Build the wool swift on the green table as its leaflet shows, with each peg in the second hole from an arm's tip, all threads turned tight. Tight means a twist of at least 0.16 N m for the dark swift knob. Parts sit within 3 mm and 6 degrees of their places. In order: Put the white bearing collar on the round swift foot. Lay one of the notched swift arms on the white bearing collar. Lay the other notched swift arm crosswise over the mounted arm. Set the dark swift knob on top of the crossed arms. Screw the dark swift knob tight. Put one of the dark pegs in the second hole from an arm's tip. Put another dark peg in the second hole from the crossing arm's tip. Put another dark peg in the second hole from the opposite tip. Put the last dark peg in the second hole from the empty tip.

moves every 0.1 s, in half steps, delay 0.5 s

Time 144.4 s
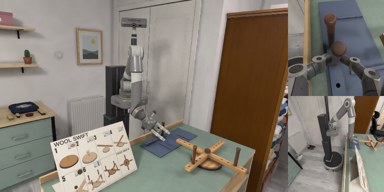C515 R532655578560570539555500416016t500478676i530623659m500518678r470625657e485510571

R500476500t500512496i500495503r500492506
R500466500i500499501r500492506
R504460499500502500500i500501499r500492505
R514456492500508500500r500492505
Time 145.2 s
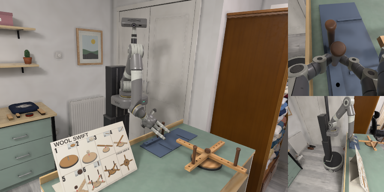C515 R532649578560571538554499416013t500480675i530606672m500516677r470611668e484504577

R576484455500534500500r500500499
R578498452499534498500
R579506450499534498500
R577510450498534501500r500496502
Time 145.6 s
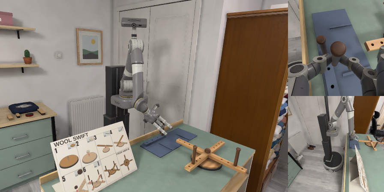C515 R540639573564571530543500410013t500480675i530603674m500516677r470603673e485497588

R576510453498532501500r500494503
R567504459498526499500
R554500465498520499500
R536500475498512501500
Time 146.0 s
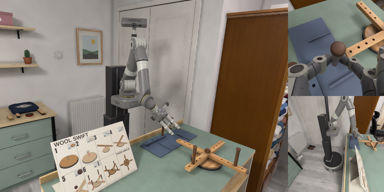C515 R557636563570570514519501402013t500480675i530602674m500516677r470601673e491497589

R520504484498508501500
R508512491
R501518498
R500512500
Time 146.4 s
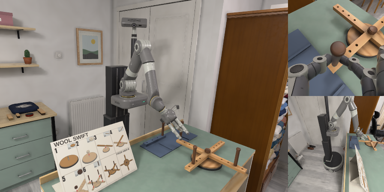C515 R573637552571571499498501400013t500480675i530602674m500516677r470596676e498500589

hold
R498502501
hold
hold
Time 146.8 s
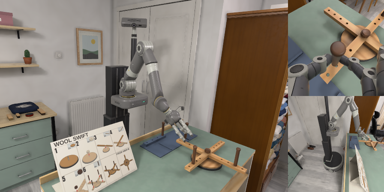C515 R577639549571571495493500400013t500480675i530602674m500516677r470596676e501502587

R498502499498500499500
R496504495496500499500
R496506495496500499500
R498508499
